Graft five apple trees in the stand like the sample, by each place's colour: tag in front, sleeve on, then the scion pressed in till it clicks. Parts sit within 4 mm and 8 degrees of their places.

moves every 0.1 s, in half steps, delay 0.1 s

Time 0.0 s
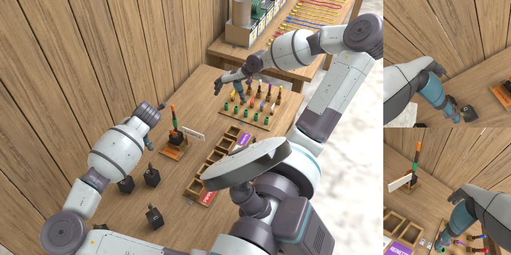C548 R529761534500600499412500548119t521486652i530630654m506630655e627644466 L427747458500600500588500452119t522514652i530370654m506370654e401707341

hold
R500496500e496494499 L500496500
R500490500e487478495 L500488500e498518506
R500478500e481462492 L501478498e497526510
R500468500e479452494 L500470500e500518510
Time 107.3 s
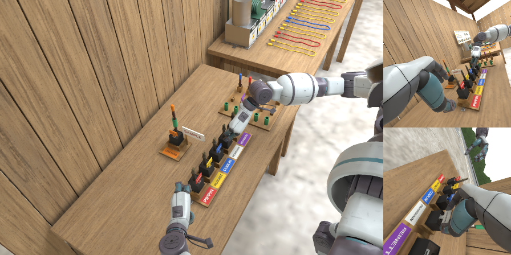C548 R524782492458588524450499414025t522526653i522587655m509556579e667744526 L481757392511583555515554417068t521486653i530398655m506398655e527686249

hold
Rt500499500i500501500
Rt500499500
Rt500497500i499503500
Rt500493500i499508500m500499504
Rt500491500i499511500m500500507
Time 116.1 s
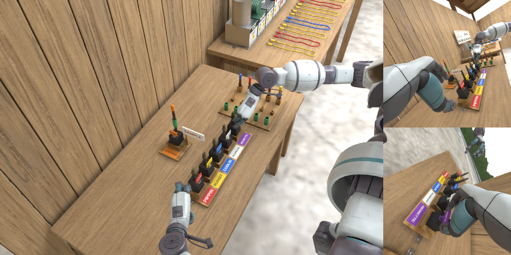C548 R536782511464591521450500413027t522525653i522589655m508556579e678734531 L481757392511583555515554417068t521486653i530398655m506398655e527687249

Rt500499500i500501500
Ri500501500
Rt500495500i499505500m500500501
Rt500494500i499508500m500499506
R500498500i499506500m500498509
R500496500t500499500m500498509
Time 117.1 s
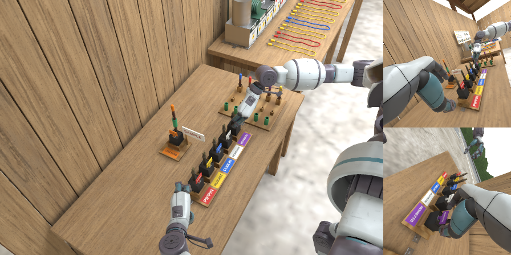C548 R537777512464591521450500413035t522520653i521596655m508554591e678732532 L481757392511583555515554417068t521486653i530398655m506398655e527686249

R561476535491500483500
R590514550484500472500e542452518
R603534560482500468500
R603540560482500468500
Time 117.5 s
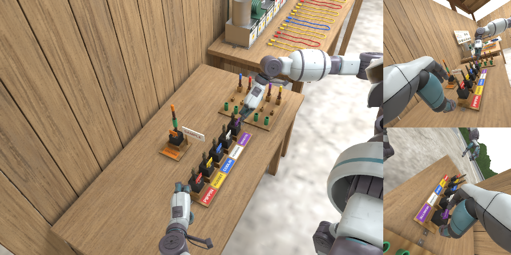C548 R552775519477596513449500414035t522520653i521597655m508555593e687722536 L481757392511583555515554417068t521486653i530398655m506398655e527686249

R596542555482500468500
R587542548482502468500
R561542532489502479500
R535542520
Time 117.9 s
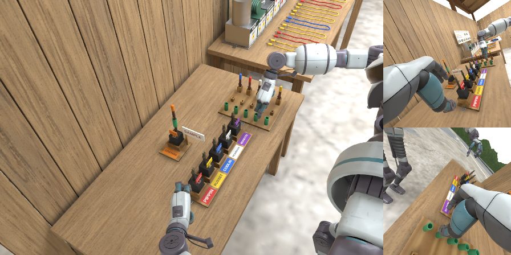C548 R570783529496600502449500414035t522520653i521597655m508555593e692719536 L481757392511583555515554417068t521486653i530398655m506398655e527686249

R517534508
R506520502
R501510498
R500506500
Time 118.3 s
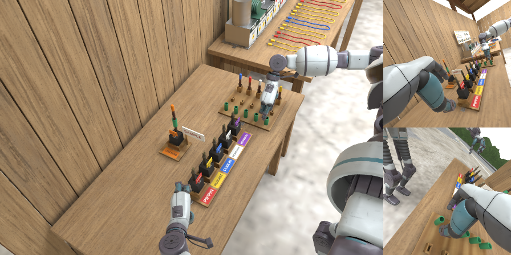C548 R575790531500600500449500414035t522520653i521597655m508555593e693719535 L481757392511583555515554417068t521486653i530398655m506398655e527686249

hold
hold
hold
R501516498498498499500t499503500i500495500
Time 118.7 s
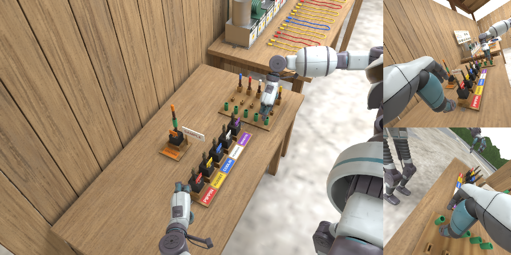C548 R575790531500600500449500414035t522520653i521597655m508555593e693720535 L481757392511583555515554417068t521486653i530398655m506398655e527686249

R501534498t500507500i501492500
R501544498t499510500i501489500
R500538500t500511500i501489500
R500528500t500510500i501489500
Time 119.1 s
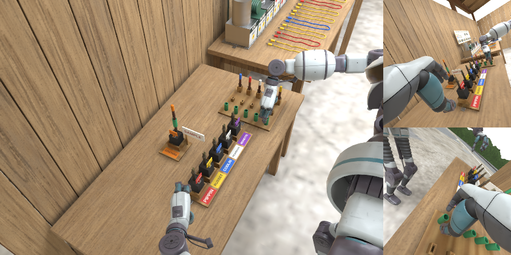C548 R575797531500600499449500414024t521527653i522588655m508555593e692722534 L481757392511583555515554417068t521486653i530398655m506398655e527686249

R500516500t500509500i501489500
R500506500t500509500i501494500
R500502500t500509500i501494500
Rt500501499i501495499
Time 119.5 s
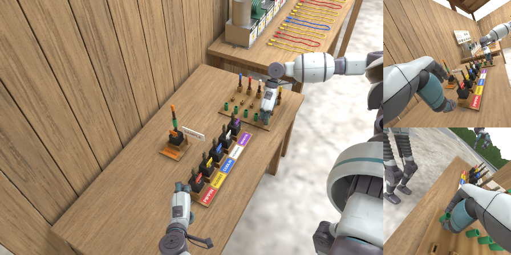C548 R575800531500600500450500414008t521538654i523578655m508555593e691724533 L481757392511583555515554417068t521486653i530398655m506398655e527686249

Rt500503498i501490497m500500497
R500498500t501507497i502486496m500499496
R500488500t502510497i502489496
R499474502t502512497i502489497m500500496
